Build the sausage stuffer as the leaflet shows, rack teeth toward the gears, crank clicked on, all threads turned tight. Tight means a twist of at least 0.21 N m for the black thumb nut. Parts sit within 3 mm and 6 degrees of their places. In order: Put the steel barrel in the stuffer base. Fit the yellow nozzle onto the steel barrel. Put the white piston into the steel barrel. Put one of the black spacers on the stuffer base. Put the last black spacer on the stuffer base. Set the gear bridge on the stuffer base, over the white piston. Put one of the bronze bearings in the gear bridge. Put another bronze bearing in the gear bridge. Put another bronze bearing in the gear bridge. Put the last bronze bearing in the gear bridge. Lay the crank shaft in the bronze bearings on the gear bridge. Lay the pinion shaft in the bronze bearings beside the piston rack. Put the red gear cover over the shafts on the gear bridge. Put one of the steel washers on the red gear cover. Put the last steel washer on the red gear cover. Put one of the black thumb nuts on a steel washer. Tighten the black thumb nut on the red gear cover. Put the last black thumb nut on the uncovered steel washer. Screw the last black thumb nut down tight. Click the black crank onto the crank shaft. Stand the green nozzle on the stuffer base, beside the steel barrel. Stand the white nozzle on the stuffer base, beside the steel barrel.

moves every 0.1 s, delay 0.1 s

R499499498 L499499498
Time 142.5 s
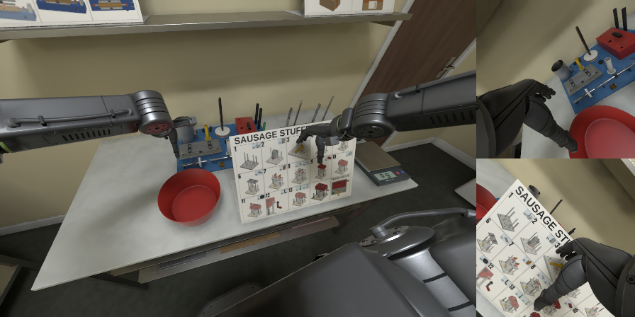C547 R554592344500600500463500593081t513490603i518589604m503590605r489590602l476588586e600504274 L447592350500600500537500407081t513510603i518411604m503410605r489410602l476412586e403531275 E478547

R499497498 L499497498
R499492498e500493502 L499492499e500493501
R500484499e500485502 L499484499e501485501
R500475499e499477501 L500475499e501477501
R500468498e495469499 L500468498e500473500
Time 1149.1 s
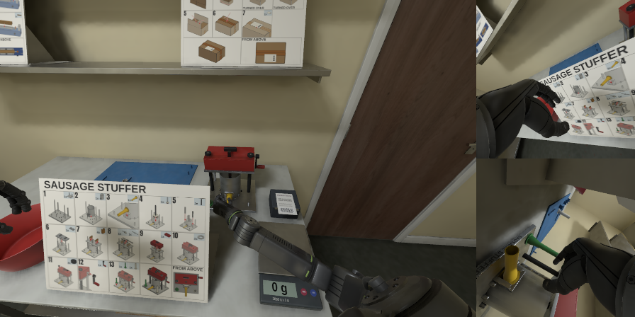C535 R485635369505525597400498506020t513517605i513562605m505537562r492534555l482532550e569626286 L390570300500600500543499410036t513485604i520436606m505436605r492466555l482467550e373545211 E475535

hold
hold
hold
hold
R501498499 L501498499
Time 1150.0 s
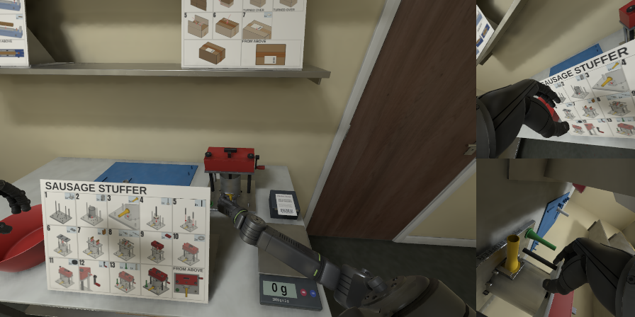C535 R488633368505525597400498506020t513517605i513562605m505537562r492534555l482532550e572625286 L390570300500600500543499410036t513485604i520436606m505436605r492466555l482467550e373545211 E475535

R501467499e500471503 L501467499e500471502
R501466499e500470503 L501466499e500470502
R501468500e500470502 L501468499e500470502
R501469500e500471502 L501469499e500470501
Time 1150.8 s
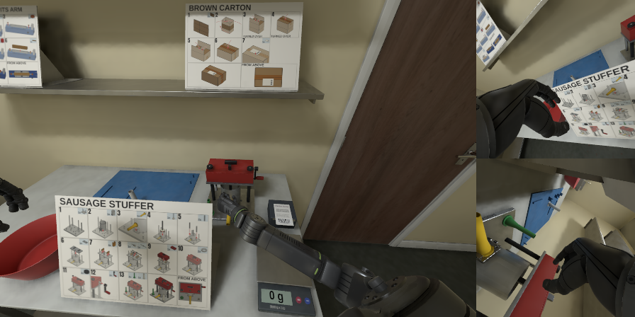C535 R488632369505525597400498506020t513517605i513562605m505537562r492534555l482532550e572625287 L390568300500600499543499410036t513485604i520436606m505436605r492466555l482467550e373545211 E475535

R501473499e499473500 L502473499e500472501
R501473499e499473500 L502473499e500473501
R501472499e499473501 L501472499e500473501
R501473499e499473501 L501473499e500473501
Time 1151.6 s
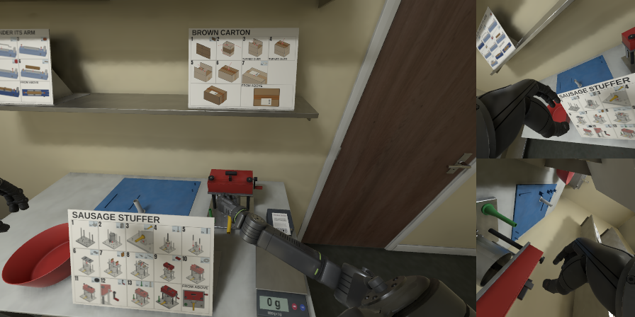C535 R488632368505525597400498506020t513517605i513562605m505537562r492534555l482532550e573625287 L390568300500600499543499410036t513485604i520436606m505436605r492466555l482467550e373545211 E475535

R501482500e497478498 L501482499e500478500
L501489499
hold
hold
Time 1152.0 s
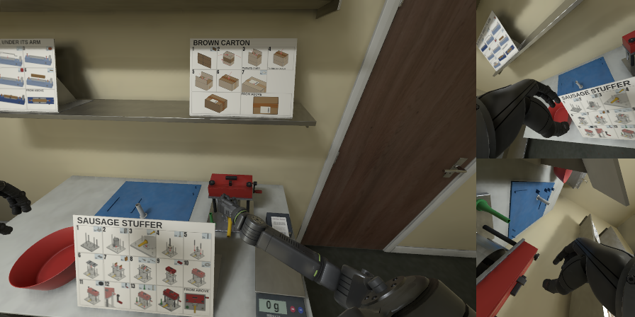C535 R488634369505525597400498506020t513517605i513562605m505537562r492534555l482532550e572625286 L390570300500600499543499410036t513485604i520436606m505436605r492466555l482467550e373545211 E475535

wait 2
R500496499502499499500
R497490500507497495500
R492480502516494490500
R486468504526491483500
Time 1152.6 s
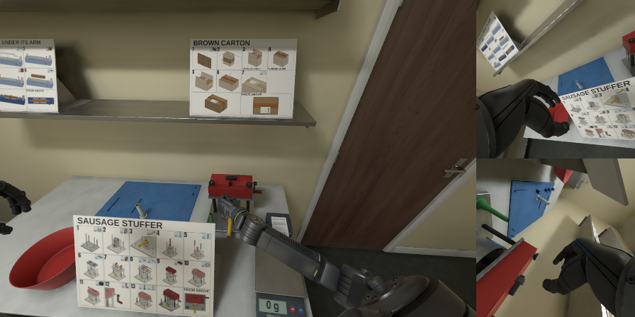C535 R488633369505523597400499505020t513517605i513562605m505537562r492534555l482532550e572624286 L390570300500600500543499410036t513485604i520436606m505436605r492466555l482467550e373545211 E475535

R480455504537487476500
R474444501548484469500e502482531
R468436494560482463500e503476535
R464433484571481456500e504471538
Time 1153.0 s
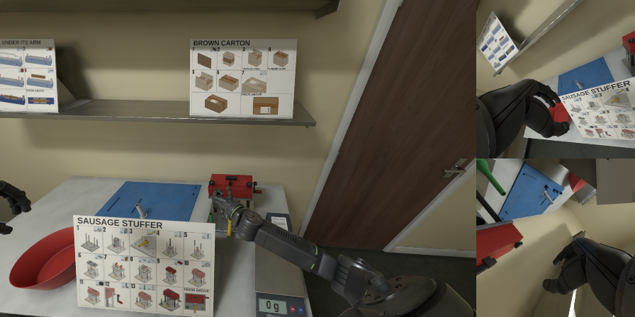C535 R481619370493487599403523496020t513517605i513562605m505537562r492534555l482532550e572621292 L390570300500600500543499410036t513485604i520436606m505436605r492466555l482467550e373545211 E475535

R460435472582481450500e505465540
R459443460593481445500e506459542
R461457450603480442500e508451543
R467475447609478440500e509444541
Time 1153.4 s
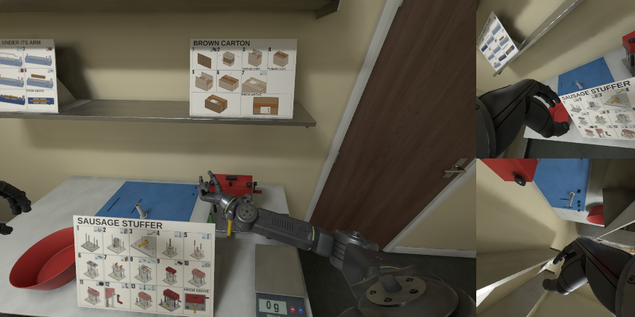C535 R467597362452431555427566519020t513517605i513562605m505537562r492534555l482532550e574611305 L390570300500600500543499410036t513485604i520436606m505436605r492466555l482467550e373545210 E475535

R477492454606476442500e509439538
R489500467593476446500e508437533
R500500480576477452500e506435528
R509495491561479456500e504434523
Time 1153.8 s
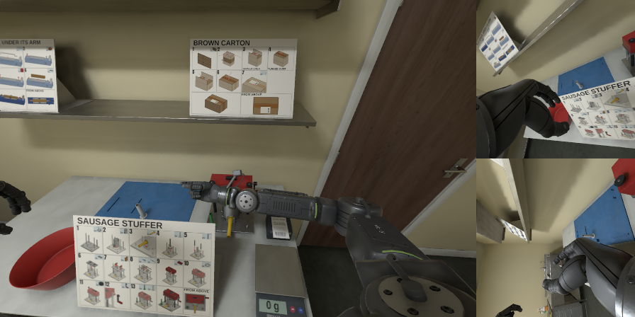C535 R456592344411468466455545577020t513517605i513562605m505537562r492534555l482532550e577592318 L390570300500600499543499410036t513485604i520436606m505436605r492466555l482467550e373545210 E475535

R518489500549483458500e506433517
R527485507542486460500e506434511
R536482513537489461500e508436505
R544479518534492462500e510440498
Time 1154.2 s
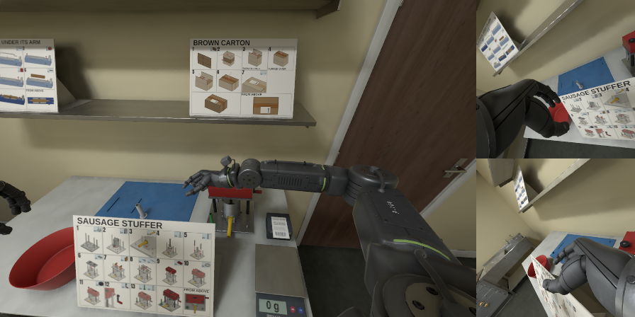C535 R461592342422538450452515586020t513517605i513562605m505537562r492534555l482532550e579571324 L390570300500600499543499410036t513485604i520436606m505436605r492466555l482467550e373545210 E475535

R551476520531495463500e512444493
R556472521528497465500e513451489
R559470521525500467500e514457486
R559470518521501469500e514461484
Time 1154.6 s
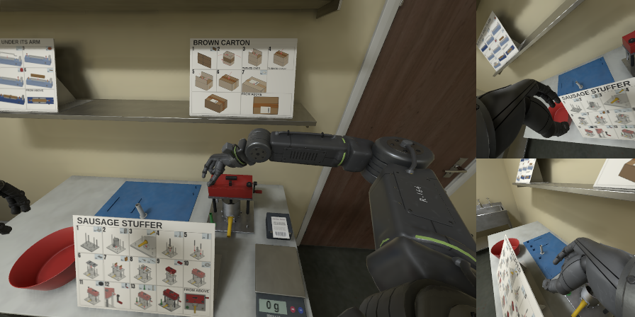C535 R477587349450580467450504586020t513517605i513562605m505537562r492534555l482532550e584553322 L390570300500600499543499410036t513485604i520436606m505436605r492466555l482467550e373545210 E475535

R557470515518503472500e514466483
R554471512515504475500e513471483
R549472509512504478500e512477484
R543475506510504481500e510482486
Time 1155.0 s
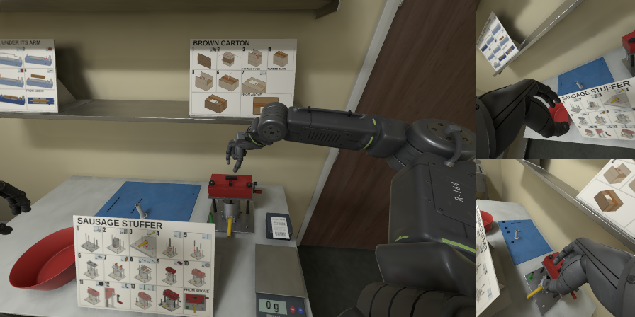C535 R496579356478597488453500588020t513517605i513562605m505537562r492534555l482532550e589542316 L390570300500600499543499410036t513485604i520436606m505436605r492466555l482467550e373545210 E475535

R536479503508503485500e508486488
R528484501505503488500e506489491
R520488500503502492500e503492494
R512493499502502495500
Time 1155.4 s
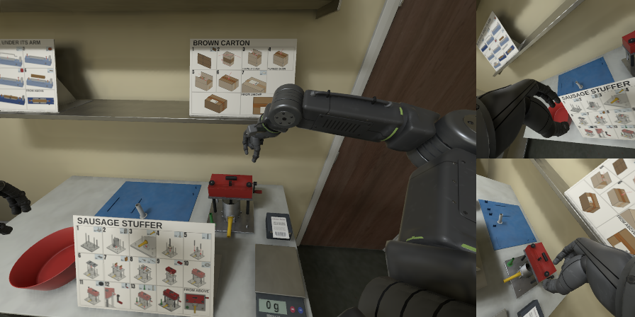C535 R509572358496600498456500590020t513517605i513562605m505537562r492534555l482532550e593537312 L390570300500600499543499410036t513485604i520436606m505436605r492466555l482467550e373545210 E475535

hold
hold
hold
hold
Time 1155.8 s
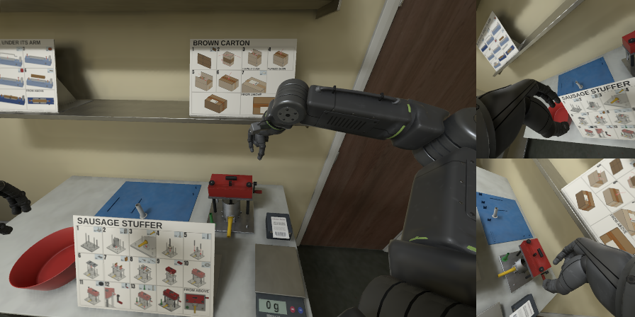C535 R512570358500600500457500591020t513517605i513562605m505537562r492534555l482532550e593536311 L390570300500600499543499410036t513485604i520436606m505436605r492466555l482467550e373545210 E475535

hold
hold
R500499498
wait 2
R504511505500498500500t500496500i500504500
R509524512500496500500
R515540522500494500500
R520551528500492500500
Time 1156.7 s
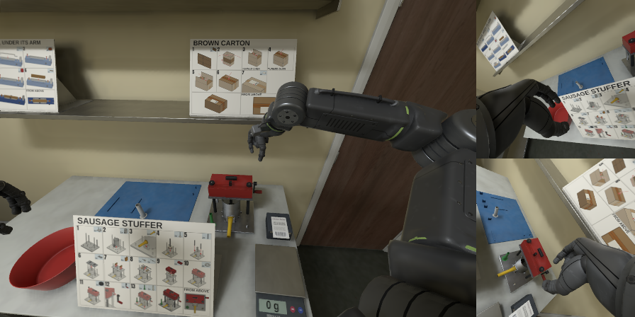C535 R513573360500600500456500590024t513514605i513565605m505537562r492534555l482532550e594537311 L390570300500600500543499410036t513485604i520436606m505436605r492466555l482467550e373545211 E475535

R523558532500491500500
R524561533500491500500
R524562533501491500500e501517503
R524562533501491500500e499519505
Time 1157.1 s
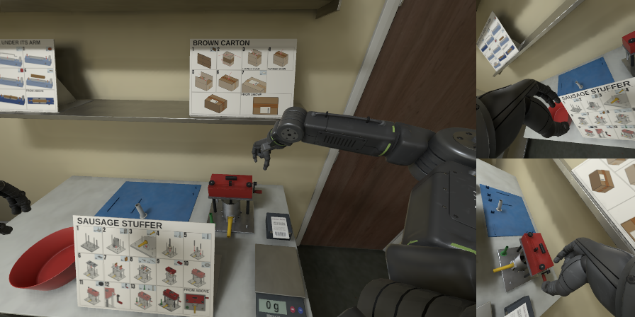C535 R519590369500600499448501585025t513513605i513566605m505537562r492534555l482532550e596545311 L390570300500600500543499410036t513485604i520436606m505436605r492466555l482467550e373545210 E475535

R524562534501491500500
R523561533501492500500
R521554530501493500500
R517545524501494501500
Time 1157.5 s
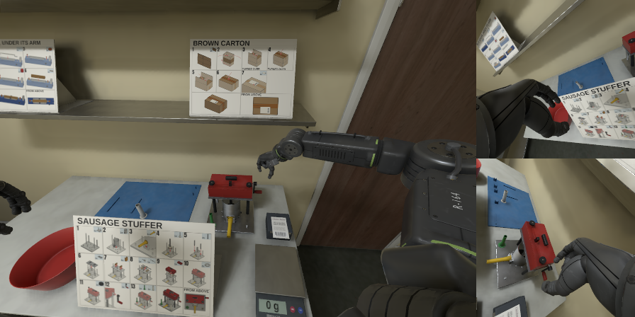C535 R526610380501600499439501579025t513513605i513566605m505537562r492534555l482532550e595551313 L390570300500600500543499410036t513485604i520436606m505436605r492466555l482467550e373545210 E475535

R512529515
hold
R503504502501499500500
hold
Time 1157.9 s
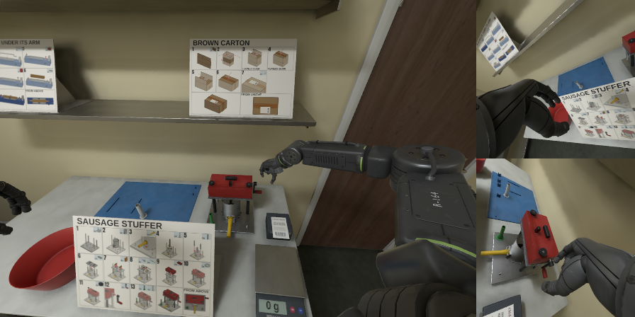C535 R531622387500600499435501576025t513513605i513566605m505537562r492534555l482532550e593555315 L390570300500600499543499410036t513485604i520436606m505436605r492466555l482467550e373545210 E475535

hold
hold
hold
hold
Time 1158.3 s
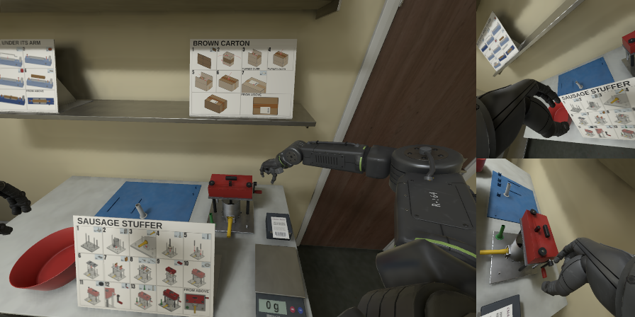C535 R531622387500600500435500576025t513513605i513566605m505537562r492534555l482532550e592555316 L390570300500600500543499410036t513485604i520436606m505436605r492466555l482467550e373545210 E475535

B500501500
R500499498 B504505502
B511514506
B518525509
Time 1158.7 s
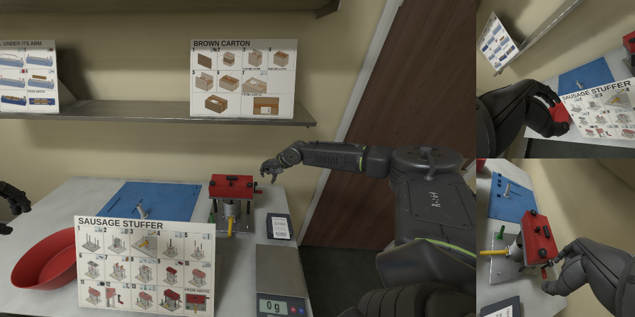C535 R530622387500600500435500576025t513513605i513566605m505537562r492534555l482532550e592555316 L390570300500600500543500410036t513485604i520436606m505436605r492466555l482467550e372545211 E475535

B525535512
B531543516
B534549518
B536552519
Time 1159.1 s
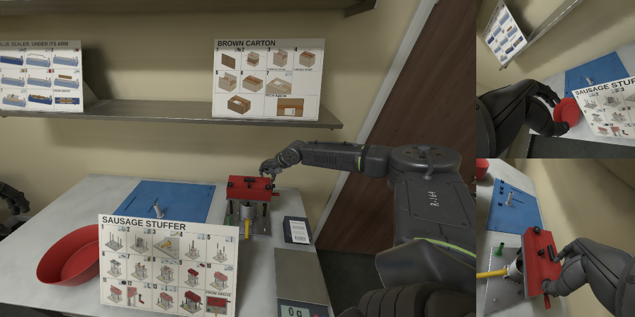C535 R530622387500600500435500576025t513513605i513566605m505537562r492534555l482532550e595555315 L389570300500600499543499410036t513485604i520436606m505436605r492466555l482467550e375545210 E474535

B537552519
B536550519
B532546517
B527539514
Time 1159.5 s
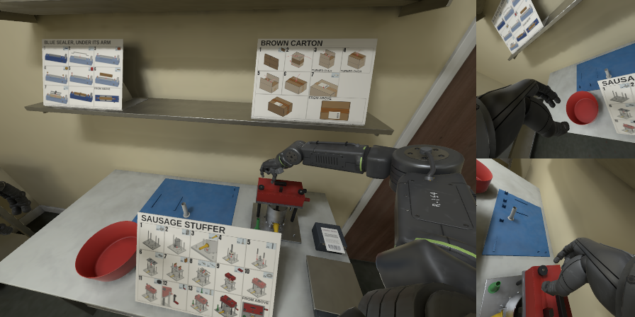C535 R531622387500600500435501576025t513513605i513566605m505537562r492534555l482532550e597555314 L391570300500600500543499410036t513485604i520436606m505436605r492466555l482467550e377545210 E475535

B522531511
B516521508
B508511504
B504506503
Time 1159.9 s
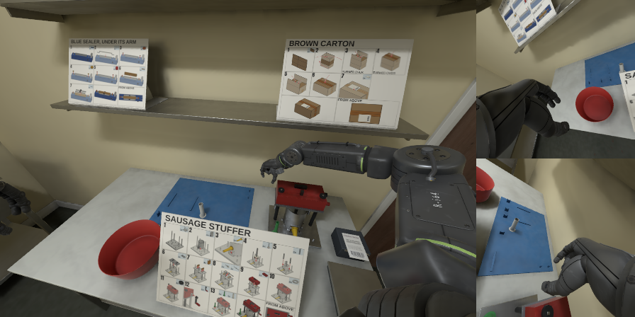C535 R532622387501600500435501576025t513513605i513566605m505537562r492534555l482532550e596555315 L391571300501600500543499410036t513485604i520436606m505436605r492466555l482467550e376545210 E475535

B509510504
B518520508
B526530511
B533538514
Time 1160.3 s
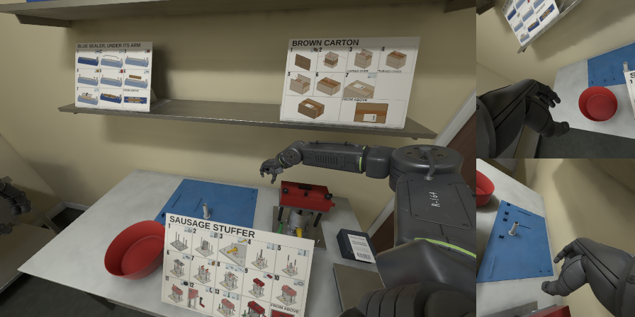C535 R529622388499600500435499576025t513513605i513566605m505537562r492534555l482532550e590555316 L389569301499600500543500410036t513485604i520436606m505436605r492466555l482467550e370545211 E474535

B539544517
B541547518
B542548518
B540547518
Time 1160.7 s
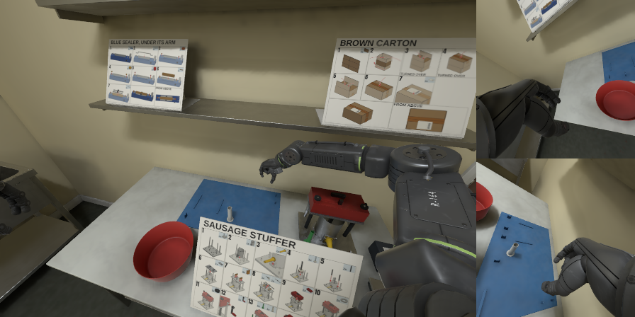C535 R531622387501600499435501576025t513513605i513566605m505537562r492534555l482532550e597555314 L390571300501600499543499410036t513485604i520436606m505436605r492466555l482467550e378545209 E475535

B537544517
B533538515
B527530512
B519521509
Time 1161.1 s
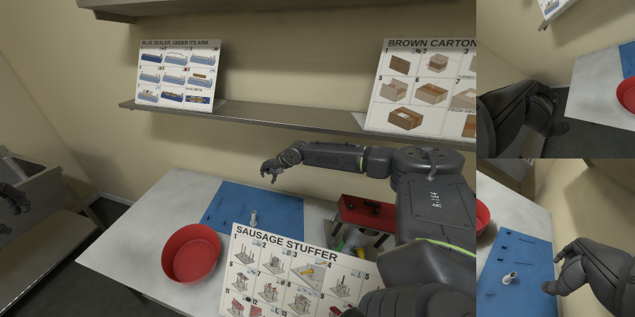C535 R532622387500600500435501576025t513513605i513566605m505537562r492534555l482532550e596555314 L391570300501600500543499410036t513485604i520436606m505436605r492466555l482467550e376545210 E475535

B511512505
hold
hold
hold
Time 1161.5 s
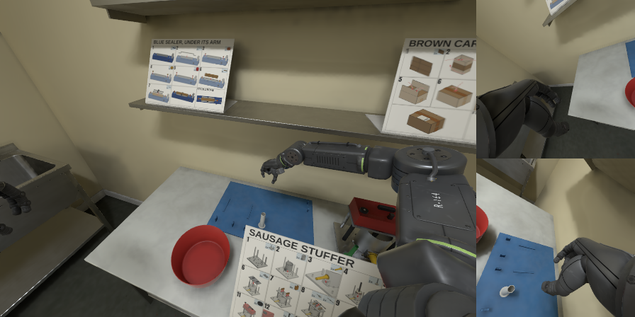C535 R532622387500600500435501576025t513513605i513566605m505537562r492534555l482532550e594555315 L391570300500600500543499410036t513485604i520436606m505436605r492466555l482467550e374545210 E475535

hold
hold
hold
hold
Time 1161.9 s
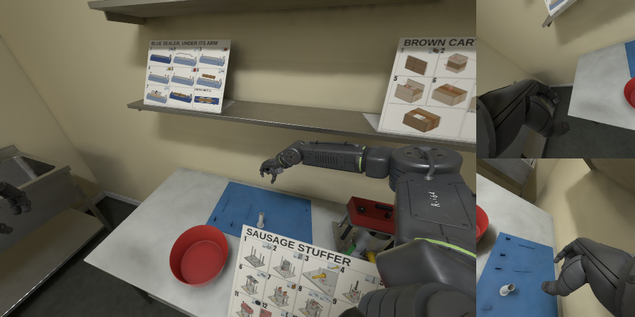C535 R531622387500600500435500576025t513513605i513566605m505537562r492534555l482532550e592555316 L390570300500600499543499410036t513485604i520436606m505436605r492466555l482467550e373545210 E475535

hold
hold
hold
hold
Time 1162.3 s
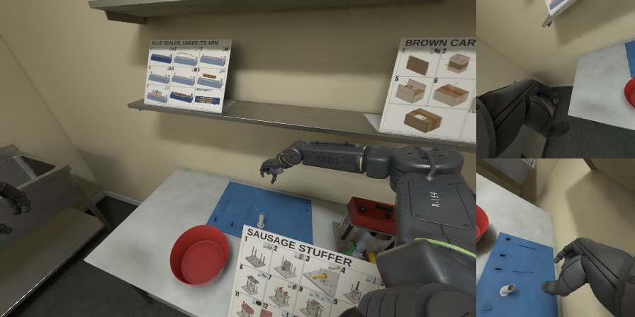C535 R531622387500600500435500576025t513513605i513566605m505537562r492534555l482532550e592555316 L390570300500600500543500410036t513485604i520436606m505436605r492466555l482467550e373545210 E475535

hold
hold
R499513498
R499528497
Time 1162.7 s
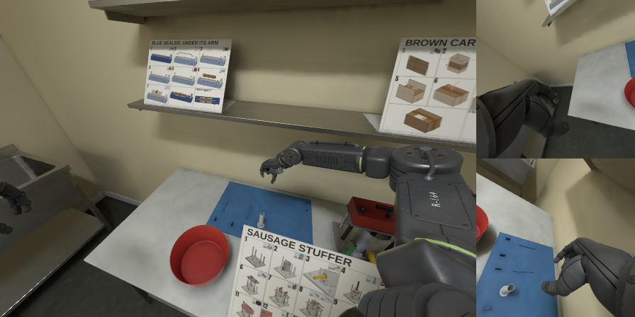C535 R531622387500600500435500576025t513513605i513566605m505537562r492534555l482532550e593555316 L390570300500600499543499410036t513485604i520436606m505436605r492466555l482467550e373545210 E475535

R499546496
R498559496
R497567495
R497570495
